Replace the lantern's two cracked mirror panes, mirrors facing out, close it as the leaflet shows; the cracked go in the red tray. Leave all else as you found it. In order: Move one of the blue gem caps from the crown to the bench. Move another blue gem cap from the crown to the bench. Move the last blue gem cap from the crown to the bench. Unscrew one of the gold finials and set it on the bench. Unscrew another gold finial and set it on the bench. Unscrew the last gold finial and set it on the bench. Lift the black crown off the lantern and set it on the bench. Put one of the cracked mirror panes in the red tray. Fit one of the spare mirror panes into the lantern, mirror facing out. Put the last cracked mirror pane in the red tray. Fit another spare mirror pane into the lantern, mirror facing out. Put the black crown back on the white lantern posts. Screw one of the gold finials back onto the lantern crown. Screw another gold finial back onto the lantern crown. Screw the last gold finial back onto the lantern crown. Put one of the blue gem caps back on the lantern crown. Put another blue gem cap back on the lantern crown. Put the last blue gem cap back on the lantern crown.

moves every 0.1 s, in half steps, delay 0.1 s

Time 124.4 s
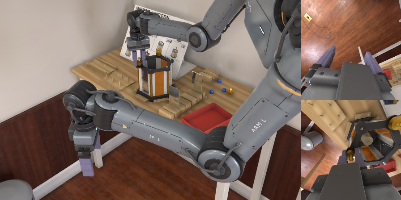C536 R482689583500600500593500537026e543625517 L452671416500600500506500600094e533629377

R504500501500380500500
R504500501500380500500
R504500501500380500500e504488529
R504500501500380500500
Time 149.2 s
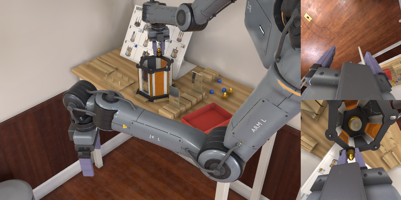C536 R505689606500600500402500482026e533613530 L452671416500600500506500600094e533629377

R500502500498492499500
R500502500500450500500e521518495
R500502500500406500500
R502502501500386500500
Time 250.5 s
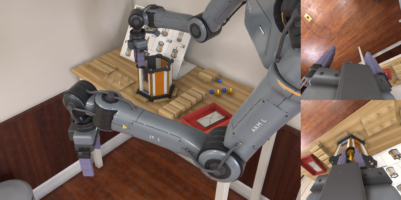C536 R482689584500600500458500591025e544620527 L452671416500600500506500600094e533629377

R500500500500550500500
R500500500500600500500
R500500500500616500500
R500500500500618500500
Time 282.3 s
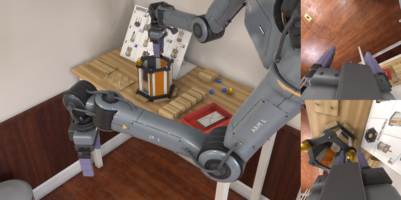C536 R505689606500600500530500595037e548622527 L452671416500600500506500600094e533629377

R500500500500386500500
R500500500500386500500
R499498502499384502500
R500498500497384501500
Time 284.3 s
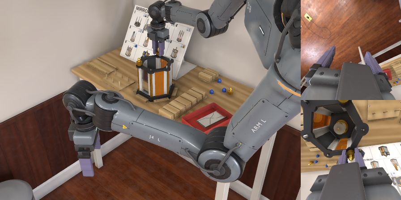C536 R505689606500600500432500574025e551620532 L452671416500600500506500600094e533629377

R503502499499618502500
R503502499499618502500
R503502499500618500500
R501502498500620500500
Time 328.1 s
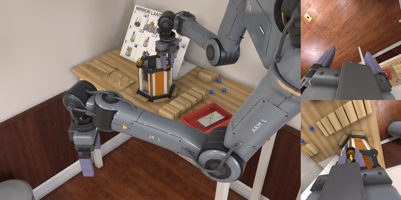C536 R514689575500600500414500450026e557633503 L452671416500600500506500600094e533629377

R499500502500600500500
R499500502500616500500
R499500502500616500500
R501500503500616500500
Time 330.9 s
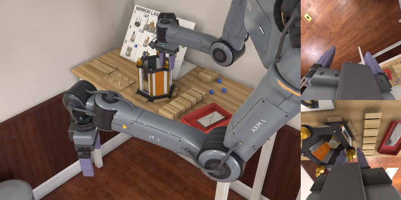C536 R514689575501600500586500448037e562633505 L452671416500600500506500600094e533629377

R500500500499384502500
R500500500500384500500
R500500500500384500500
R500500500500384500500
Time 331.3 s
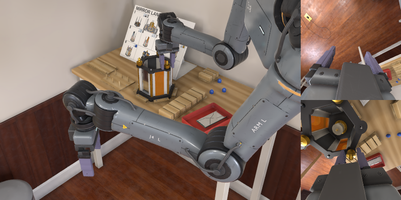C536 R514689575500600500594500534037e563634501 L452671416500600500506500600094e533629377

R500500500500384500500
R500500500500384500500
R500500500499384502500
R500500500499384502500
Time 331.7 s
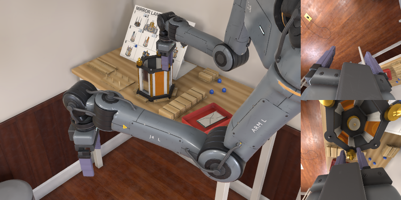C536 R514689575500600500532500595037e563634499 L452671416500600500506500600094e533629377

R500500500500386500500
R500500500500386500500
R500500500500384500500
R500500500500384500500
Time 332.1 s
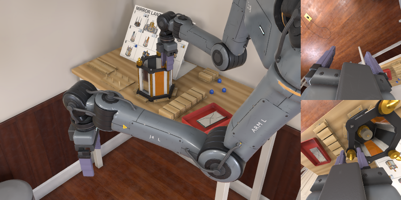C536 R514689575500600500446500584037e561634499 L452671416500600500506500600094e533629377

R500500500500384500500
R499500502500384500500e491498507
R499500502500384500500
R500500500500384500500
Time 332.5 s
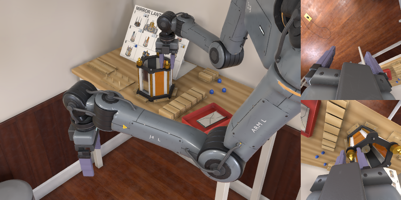C536 R514689575500600500401500511037e559634500 L452671416500600500506500600094e533629377

R500498500500392500463
R500500500498434499500
hold
hold
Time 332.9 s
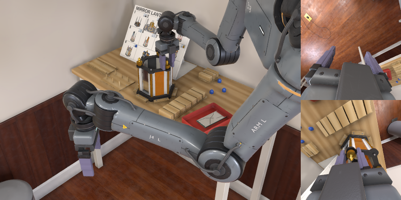C536 R514689575500600500414500450035e557633503 L452671416500600500506500600094e533629377

hold
R500500500500500500500
R500500500500508500500
R500500500500550500500
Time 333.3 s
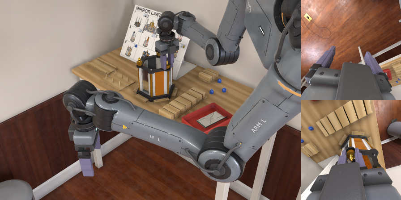C536 R514689575500600500413500450026e557633503 L452671416500600500506500600094e533629377

R500500500500594500500
R500500500500614500500
R500500500500616500500
R500500500500616500500
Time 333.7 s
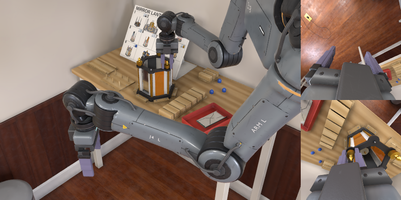C536 R514689575500600500402500518026e558634501 L452671416500600500506500600094e533629377

R500500500500616500500
R500500500500616500500
R500500500500616500500
R500500500500616500500
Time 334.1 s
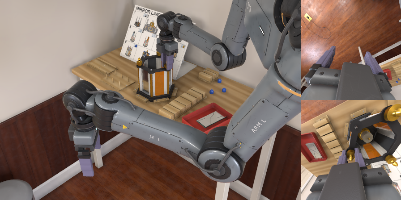C536 R514689575500600500453500588026e561634499 L452671416500600500506500600094e533629377

R500500500500616500500
R502500501501616498500
R503500499501616498500
R501500498500616500500
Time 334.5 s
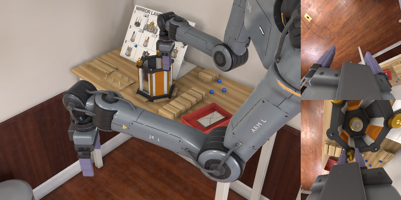C536 R514689575500600500540500592026e563634499 L452671416500600500506500600094e533629377

R501500498500616500500
R501500498500616500500
R501500498500616500500
R501500498500616500500
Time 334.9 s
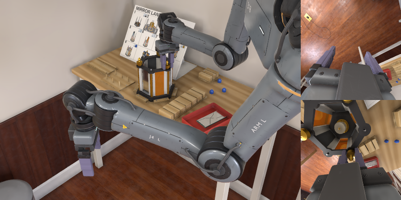C536 R514689575500600500596500526026e563634501 L452671416500600500506500600094e533629377

R501500498500616500500
R501500498500616500500e488492528
R501500498500606500511
R501500498500566500500
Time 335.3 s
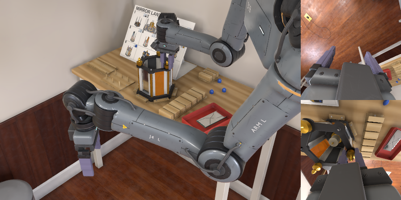C536 R514689575500600500581500442026e561633505 L452671416500600500506500600094e533629377

R501500498500522500500
hold
hold
hold
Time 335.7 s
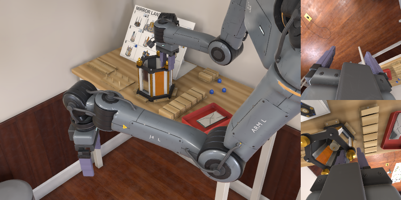C536 R514689575500600500569500427037e560632507 L452671416500600500506500600094e533629377

hold
hold
R500500500498450499500
R500500500498400499500
R500500500500384500500
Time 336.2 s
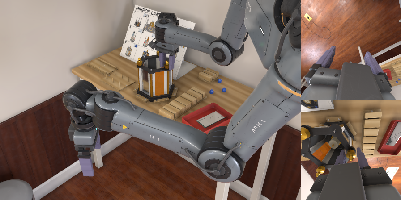C536 R514689575500600500585500448037e561633506 L452671416500600500506500600094e533629377

R500500500499384502500
R500500500499384502500
R499498502502384501500
R500500500502386501500
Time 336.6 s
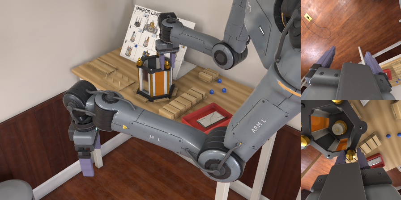C536 R514689575500600500594500535037e563634502 L452671416500600500506500600094e533629377

R500500500500386500500
R500500500500384500500
R500500500500384500500
R500500500500384500500
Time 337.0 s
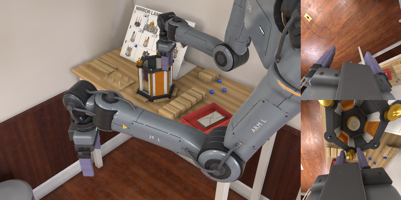C536 R514689575500600500532500595037e563634499 L452671416500600500506500600094e533629377

R498500499500384500500
R498500499500384500500
R500500500500384500500
R500500500498386499500
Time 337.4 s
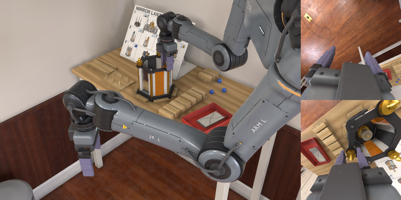C536 R514689575500600500446500584037e562634498 L452671416500600500506500600094e533629377

R500500500498384499500
R500500500499384502500
R500500500499384502500
R500500500500384500500
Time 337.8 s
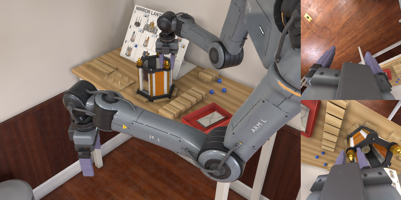C536 R514689575500600500401500511037e559634500 L452671416500600500506500600094e533629377

R499498502500392500463
R500500500500434500500
R500500500
hold
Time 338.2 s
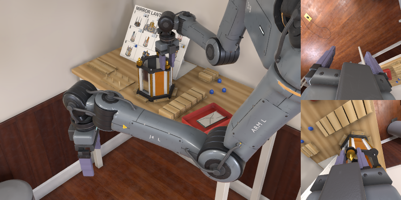C536 R514689575500600500414500450037e557633503 L452671416500600500506500600094e533629377

hold
R500500500500500500500
R500500500500508500500
R500500500500550500500
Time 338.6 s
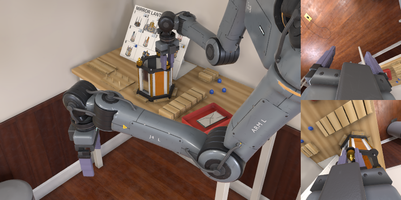C536 R514689575500600500413500450025e557633503 L452671416500600500506500600094e533629377

R500500500500594500500
R500500500500612500500
R500500500500616500500
R500500500500618500500
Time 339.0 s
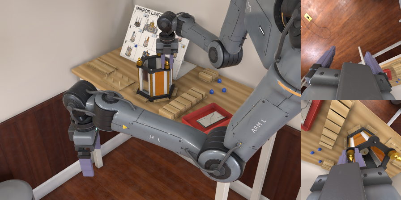C536 R514689575500600500402500518025e559634501 L452671416500600500506500600094e533629377

R500500500500616500500
R502500501500616500500
R502500501500616500500
R502500501500616500500
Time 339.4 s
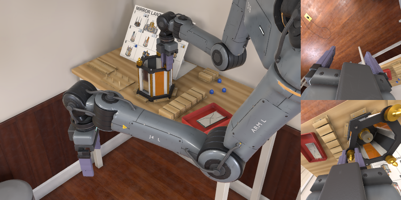C536 R513689575500600500453500588025e561634499 L452671416500600500506500600094e533629377

R502500501500616500500
R503500499500616500500
R503500499500616500500
R503500499500616500500
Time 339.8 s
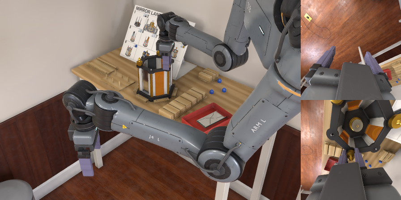C536 R513689575500600500540500592025e563634499 L452671416500600500506500600094e533629377

R503500499500616500500
R501500498500616500500
R501500498500616500500
R501500498500616500500e492494523
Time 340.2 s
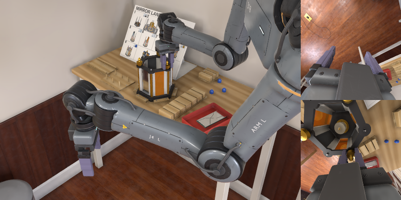C536 R514689575500600500596500526025e563634501 L452671416500600500506500600094e533629377

R501500498500616500500
R501500498500616500500
R501500498500606500512
R499500497500566500500
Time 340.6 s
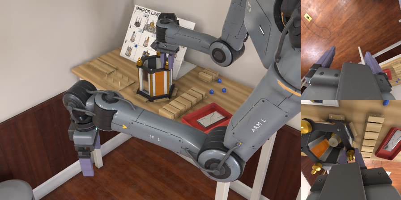C536 R514689575500600500582500442025e561633505 L452671416500600500506500600094e533629377

R499500497500522500500
hold
hold
hold
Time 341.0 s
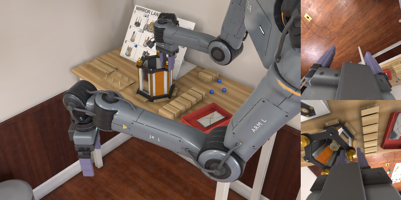C536 R514689575500600500569500427037e560632507 L452671416500600500506500600094e533629377

R501500503500492500500
R500500500500450500500
R500500500500406500500
R500500500500386500500
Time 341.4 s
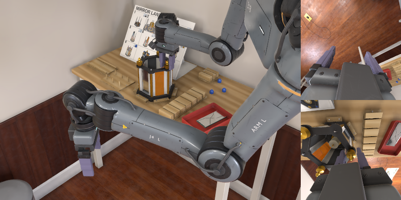C536 R514689575500600500586500448037e561633506 L452671416500600500506500600094e533629377

R500500500500384500500
R500500500500384500500
R500500500500384500500
R500500500500384500500
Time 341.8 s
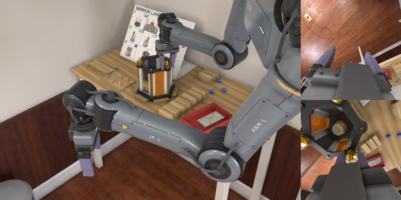C536 R514689575500600500594500534037e563634502 L452671416500600500506500600094e533629377

R500500500500384500500
R500500500498386499500
R500500500498384499500
R500500500499384502500
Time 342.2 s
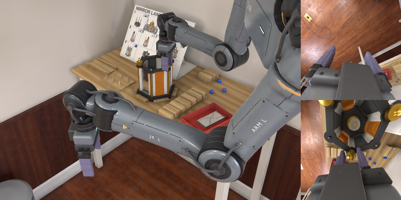C536 R514689575501600500532500595037e563634499 L452671416500600500506500600094e533629377

R500500500499384502500
R500500500500384500500
R500500500500384500500
R500500500500386500500
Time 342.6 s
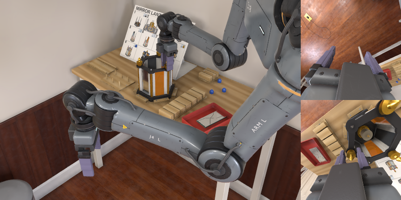C536 R514689575500600500446500584037e562634499 L452671416500600500506500600094e533629377

R500500500500386500500
R500498500500384500500
R500498500499384502500
R500500500499384502500
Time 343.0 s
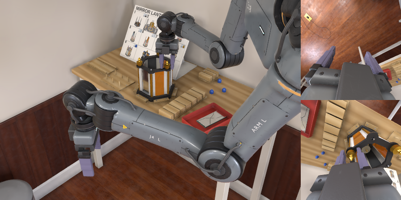C536 R514689575500600500401500510037e560634500 L452671416500600500506500600094e533629377

R499500502500392500500
R500500500500434500500
R500500500500478500500
hold
